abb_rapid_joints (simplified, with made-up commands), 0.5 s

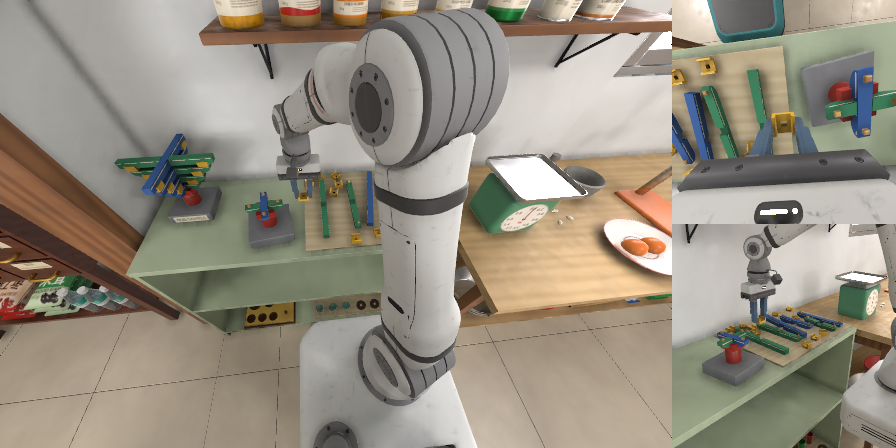R joints -23 15 108 0 57 25, 495 186 143, 1 0 -100, 3 100 0, 29. Torso joints 385. Base. Camera -1 142 610, 62 -7 -78, -11 -99 0
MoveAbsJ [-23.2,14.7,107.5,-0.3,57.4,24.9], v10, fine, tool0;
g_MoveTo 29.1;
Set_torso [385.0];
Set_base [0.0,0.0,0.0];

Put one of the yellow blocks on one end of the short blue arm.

MoveAbsJ [-31.4,24.2,89.6,0.3,65.8,24.4], v300, fine, tool0;
g_MoveTo 1.2;
